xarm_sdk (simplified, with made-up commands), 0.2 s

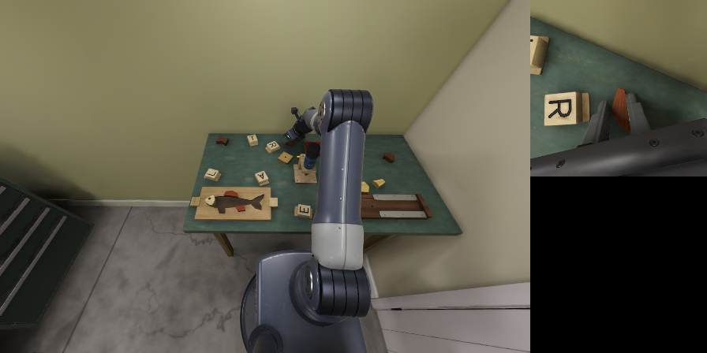R 707 37 23, 38 33 -86, 65 -76 0, 24. Base. Camera 15 153 673, 58 -1 -81, -1 -100 0
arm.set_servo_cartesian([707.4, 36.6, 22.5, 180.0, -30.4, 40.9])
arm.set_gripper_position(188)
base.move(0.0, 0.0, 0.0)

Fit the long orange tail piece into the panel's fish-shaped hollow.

arm.set_servo_cartesian([707.3, 36.3, 26.1, 180.0, -30.5, 40.9])
arm.set_gripper_position(86)
